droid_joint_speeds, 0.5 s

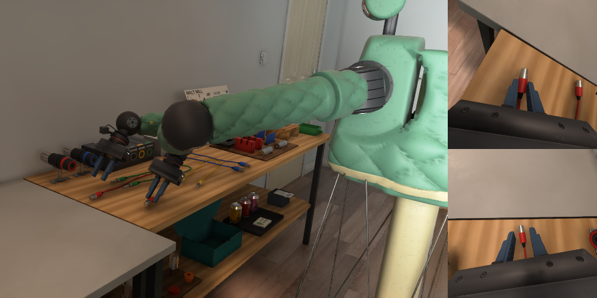R joints 63 -15 -67 51 -110 59 -45, 842 473 81, 5 63 -78, 99 9 14, 30. L joints 76 61 -104 118 47 -99 -17, 648 432 40, 13 58 -80, 97 10 23, 17. Torso joints 699. Camera -133 1513 607, 43 -86 -28, -88 -46 9

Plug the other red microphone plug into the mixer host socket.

[-0.04, -0.01, -0.01, -0.05, 0.00, -0.04, -0.01, 0.73, 0.00, 0.00, 0.00, 0.00, 0.00, 0.00, 0.00, 1.00, 0.000]
